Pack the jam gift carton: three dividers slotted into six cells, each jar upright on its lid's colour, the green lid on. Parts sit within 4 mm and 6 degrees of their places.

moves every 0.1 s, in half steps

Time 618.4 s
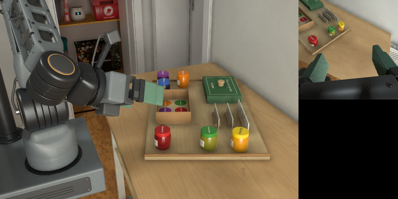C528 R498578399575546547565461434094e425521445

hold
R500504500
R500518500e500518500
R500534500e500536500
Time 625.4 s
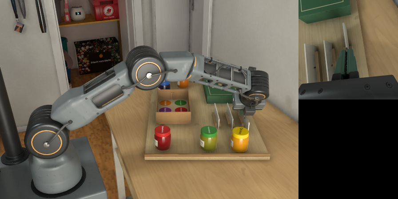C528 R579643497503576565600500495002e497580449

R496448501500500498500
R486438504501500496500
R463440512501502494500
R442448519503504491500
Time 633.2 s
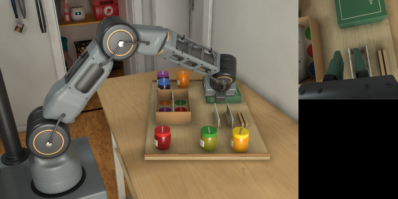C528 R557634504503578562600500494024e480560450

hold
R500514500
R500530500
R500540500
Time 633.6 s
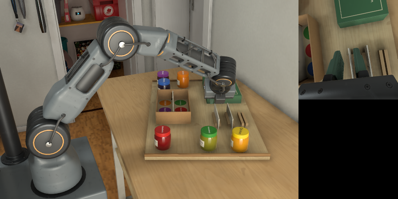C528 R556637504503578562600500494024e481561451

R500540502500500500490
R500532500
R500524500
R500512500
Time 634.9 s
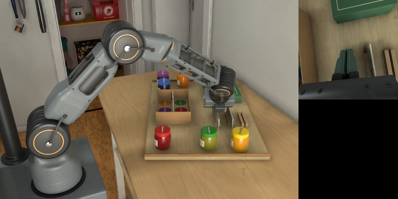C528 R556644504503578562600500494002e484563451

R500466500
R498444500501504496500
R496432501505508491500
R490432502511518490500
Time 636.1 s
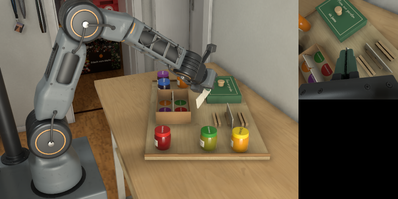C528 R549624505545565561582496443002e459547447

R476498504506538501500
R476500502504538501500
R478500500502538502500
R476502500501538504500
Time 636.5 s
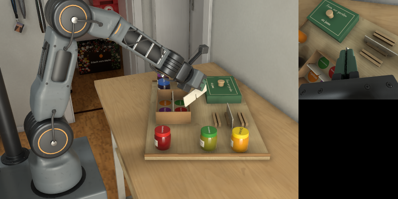C528 R544623506560564548563499422002e452544448

R474502502501538506500
R474500502501538506500
R474502500499538508500
R474502500499538508500
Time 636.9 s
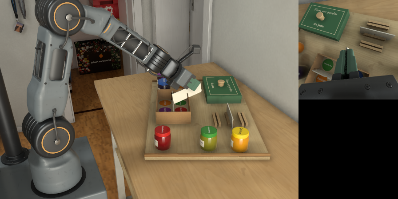C528 R538623506569567530539501408002e447543448

R474502502500536510500
R474502500498536512500
R474504500498536512500
R474506500496534513500
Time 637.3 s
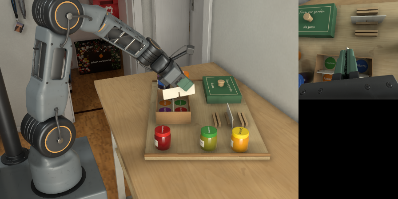C528 R532624506568572510512502401002e446543451

R478512500496530515500
R484524501496522513500
R492530501497512509500
R496522501
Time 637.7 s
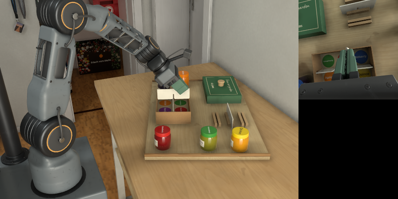C528 R529628506562578497495499400002e448544455

hold
hold
hold
R502508498
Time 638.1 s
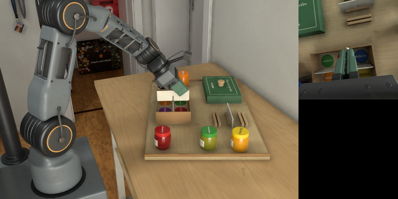C528 R528629506562578497495499400002e448545455

R500516498498500500500
R500524498
R500526500
R500530500
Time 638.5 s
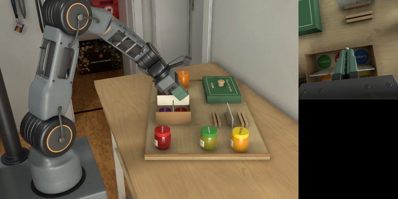C528 R528634506562578496495499400002e450546457

R500534500
R500534500
R500530500
R500526500
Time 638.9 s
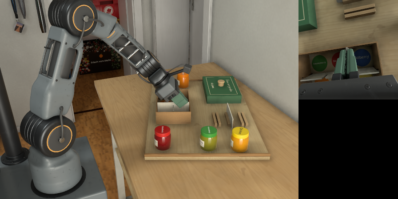C528 R528641506562578496495498400002e453547460

R500520500
hold
hold
hold
R500500500500500500512
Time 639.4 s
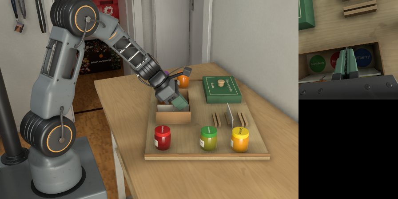C528 R528643506562578496495499400002e454548461

hold
hold
hold
hold
hold
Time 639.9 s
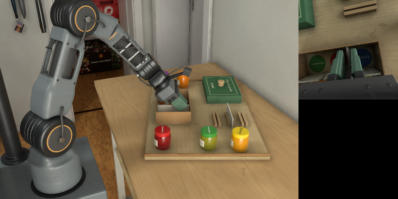C528 R528643506562578496495499400014e454548461

R502482500502500500510
R506462499504496497500
R514448500509488491500
R524448500512478486500
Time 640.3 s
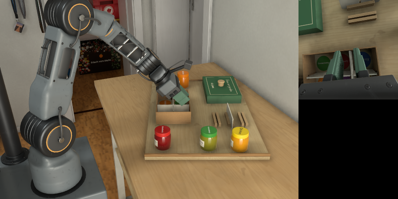C528 R530635506566575503501503400024e451546457

R533462501510468488500
R536482500507464491500
R538494500507462493500
R538498498505462493500
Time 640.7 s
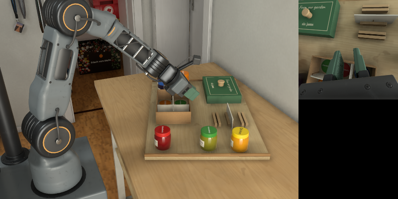C528 R538631506566570525528508404024e451545452

R538498498503462495500
R538498500504462497500
R538496500504462497500
R536498498502462498500
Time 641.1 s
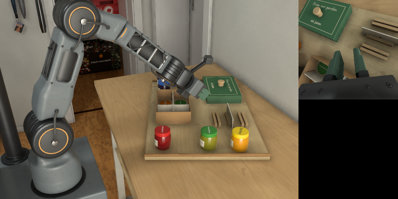C528 R546632506558568545554509416024e457546451

R534498499500462498500
R534498497500460498500
R534498497500460498500
R532500497498462498500
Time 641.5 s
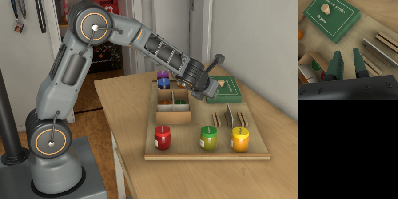C528 R553631505543568559576508435024e465550450

R530500497498462498500
R530500497496462499500
R530500495493462497500
R528500496493464497500
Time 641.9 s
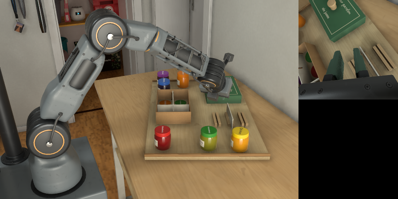C528 R560631505526570567591505459024e474555449

R526500496491464497500
R528502496489462498500
R528502496489464498500
R525504494489468498500
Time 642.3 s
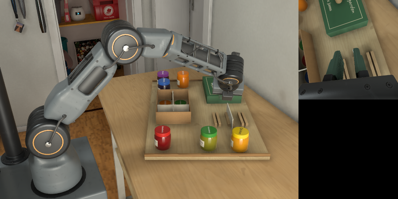C528 R566632504509574566599502484024e483563450

R517508495491476497500
R512514496493484497500
R506510499
hold
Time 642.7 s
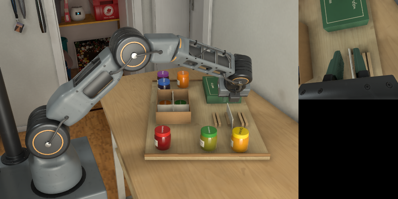C528 R568634503504577564600500494024e488568451

R500500500500500500500
hold
R500502500
R500512502
R500528502
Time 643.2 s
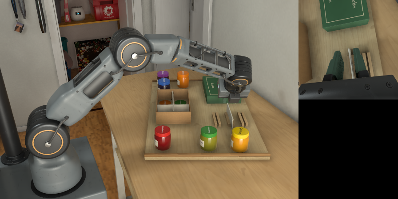C528 R568636503503577564600500494024e488568451

R500538502
R500542500500500500490
R500534500
R500524498
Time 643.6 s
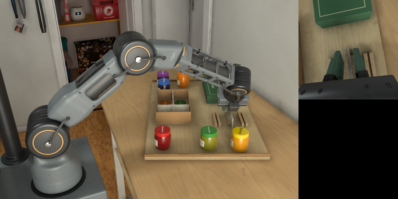C528 R568644503503577564600500495019e490571451

R500512500
R500504500
hold
R500498500500500500486
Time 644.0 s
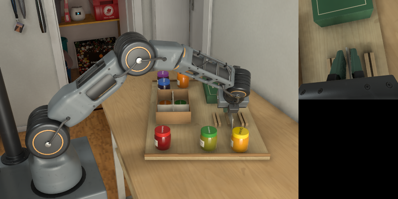C528 R568645503503577564600500494009e491571451

hold
hold
hold
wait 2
R500484500
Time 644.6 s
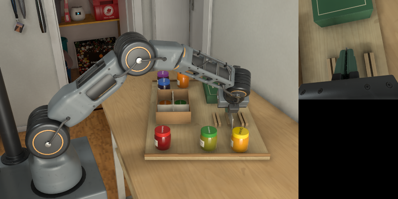C528 R568644503503577564600500495002e491571451

R498464500
R496442501504502497500
R494432503505508493500
R487432508511518492500
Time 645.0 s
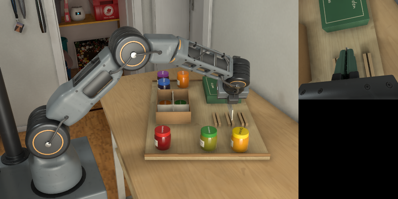C528 R567636503505576565600499493002e487566450

R480440515515528492500
R476458516515534494500
R476476516514534496500
R474488516512536500500
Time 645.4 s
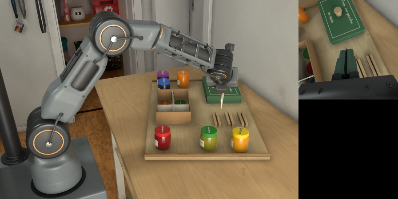C528 R563624507526568569595495469002e475556449

R472494517512538500500
R472496515510538500500
R472500515508538501500
R470500517506538501500
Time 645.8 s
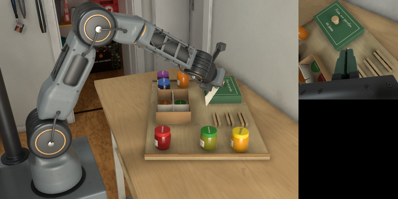C528 R557623510545563564582499443002e466550450

R470500515504538501500
R468498515502538502500
R468500515502538502500
R466502514501538504500
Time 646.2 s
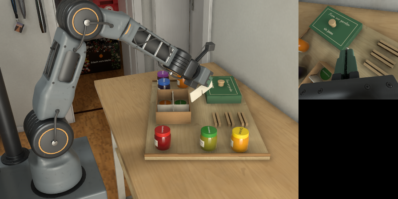C528 R550623513561562550563501422002e458547452

R466502514501538506500
R466500516499538506500
R466502514497538507500
R464504514497536509500
